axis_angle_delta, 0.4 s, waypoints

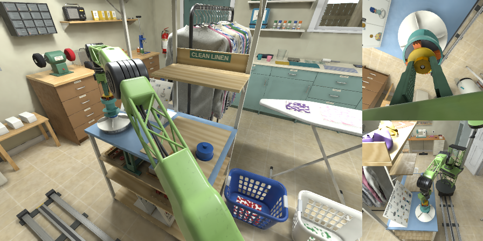R 1055 326 251, 0 0 -100, -100 7 0, 29. Base. Head -17 33. Camera 25 168 667, 80 -25 -55, -29 -96 0

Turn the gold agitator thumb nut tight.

position: 0.0 0.0 0.1; rotation: -0.01 0.00 -1.00 36.8; gripper: 0.0
base: 0.0 0.0 0.0
head: -0.3 0.0
